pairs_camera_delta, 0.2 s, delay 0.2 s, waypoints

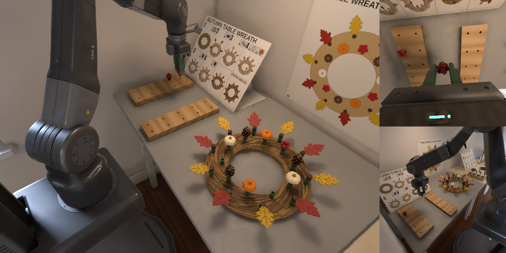R -41 -235 940, 3 73 68, 52 57 -64, 29. Base. Camera 618, -3 -74 -67

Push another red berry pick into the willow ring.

position x=+19 y=+35 z=-40 rotation rx=-0.1 ry=+0.7 rz=-0.7 grip=-28 | base forward=+0 left=+0 turn_left=+0.0
